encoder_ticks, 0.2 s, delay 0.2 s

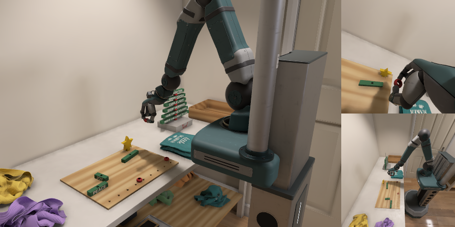R joints 5 19 139 -15 19, 498 -15 926, 6 19 -98, 94 -34 -1, 9, tips 18 29 107, 18 63 108, 6 44 65. Torso joints 647. Base. Camera -283 837 1371, 57 -75 -33, -80 -61 0
2107,2259,3624,1878,2260,9,18,29,107,18,63,108,6,44,65,647,0,0,2048

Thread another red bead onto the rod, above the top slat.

2228,2222,3533,1992,2242,5,17,31,105,18,59,106,6,44,64,647,0,0,2048
